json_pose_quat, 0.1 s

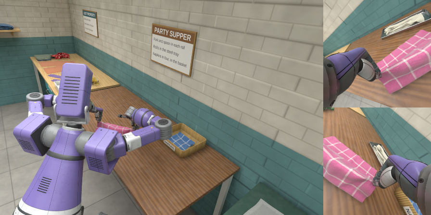R 560 -139 110, 5 -1 -100, 99 10 4, 0, tips 13 37 125, 18 48 125, 4 48 125, -13 47 122. L 563 149 111, 5 0 -100, -99 11 -5, 0, tips 14 -37 124, 17 -50 125, 5 -47 124, -12 -47 122. Base. Camera -584 -596 937, 86 20 -46, 26 -96 7
{"right": {"position": [0.560, -0.139, 0.110], "rotation": [0.019, 0.671, 0.741, 0.013], "gripper": 0.000, "thumb": [0.013, 0.037, 0.125], "index": [0.018, 0.048, 0.125], "middle": [0.004, 0.048, 0.125], "ring": [-0.013, 0.047, 0.122]}, "left": {"position": [0.563, 0.149, 0.111], "rotation": [0.018, -0.666, 0.746, -0.017], "gripper": 0.000, "thumb": [0.014, -0.037, 0.124], "index": [0.017, -0.050, 0.125], "middle": [0.005, -0.047, 0.124], "ring": [-0.012, -0.047, 0.122]}, "base": [0.000, 0.000, 0.000]}

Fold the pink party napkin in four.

{"right": {"position": [0.579, -0.140, 0.096], "rotation": [0.020, 0.671, 0.741, 0.014], "thumb": [0.018, 0.062, 0.115], "index": [0.020, 0.034, 0.119], "middle": [0.005, 0.042, 0.122]}, "left": {"position": [0.583, 0.149, 0.097], "rotation": [0.019, -0.666, 0.745, -0.018], "thumb": [0.018, -0.060, 0.116], "index": [0.019, -0.036, 0.119], "middle": [0.005, -0.043, 0.122], "ring": [-0.012, -0.048, 0.122]}}
